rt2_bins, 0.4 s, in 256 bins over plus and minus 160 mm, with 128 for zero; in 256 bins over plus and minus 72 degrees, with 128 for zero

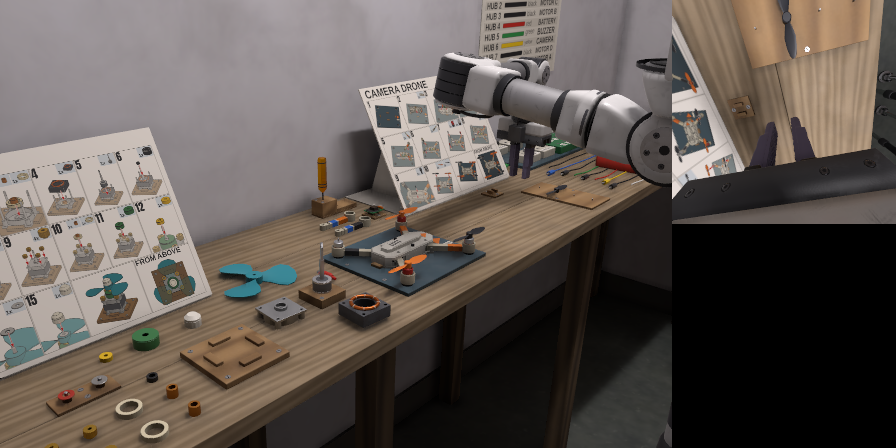R 663 -365 79, 1 1 -100, -100 0 -1, 20. Base. Camera -33 947 504, 65 -67 -36, -71 -70 0

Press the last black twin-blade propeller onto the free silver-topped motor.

0 112 55 123 128 128 128 201 128 128 128
